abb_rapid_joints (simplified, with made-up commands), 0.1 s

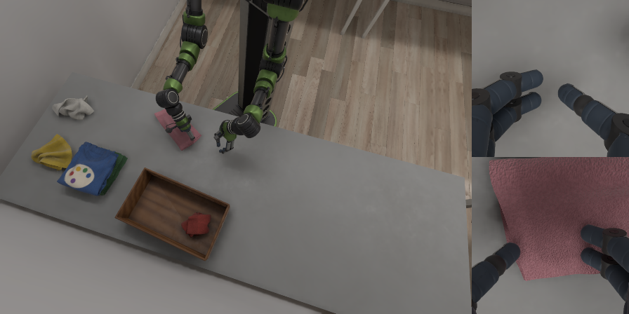R joints -31 14 78 34 -70 119, 494 92 818, 0 0 -100, -6 -100 0, 55, tips 0 -37 145, 12 36 147, -12 36 147. L joints 28 -14 115 47 -101 59, 429 282 873, 42 -2 -91, -6 -100 0, 14, tips 0 16 145, 12 -15 147, -12 -15 147. Torso joints 679. Base. Camera 651 619 1835, -23 -25 -94, -74 68 1
T_ROB_R: MoveAbsJ [-30.7,14.4,77.7,34.3,-70.4,118.8], v10, fine, tool0;
T_ROB_R: g_MoveTo 55.4;
T_ROB_R: Set_thumb [0.0,-36.8,145.2];
T_ROB_R: Set_index [11.5,35.7,147.0];
T_ROB_R: Set_middle [-11.5,35.8,146.7];
T_ROB_L: MoveAbsJ [28.0,-13.8,114.8,46.9,-100.7,58.7], v10, fine, tool0;
T_ROB_L: g_MoveTo 14.1;
T_ROB_L: Set_thumb [0.0,15.9,145.3];
T_ROB_L: Set_index [11.5,-15.3,146.8];
T_ROB_L: Set_middle [-11.5,-15.3,146.7];
Set_torso [678.9];
Set_base [0.0,0.0,0.0];

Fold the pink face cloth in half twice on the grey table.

T_ROB_R: MoveAbsJ [-30.6,14.5,77.0,34.5,-69.8,118.3], v30, fine, tool0;
T_ROB_R: Set_thumb [0.0,-36.3,145.2];
T_ROB_R: Set_index [11.5,35.3,147.0];
T_ROB_R: Set_middle [-11.5,35.3,146.6];
T_ROB_L: MoveAbsJ [27.9,-13.8,114.7,46.9,-100.7,58.7], v10, fine, tool0;
T_ROB_L: Set_thumb [0.0,15.9,145.2];
T_ROB_L: Set_index [11.5,-15.0,146.7];
T_ROB_L: Set_middle [-11.5,-15.0,146.6];
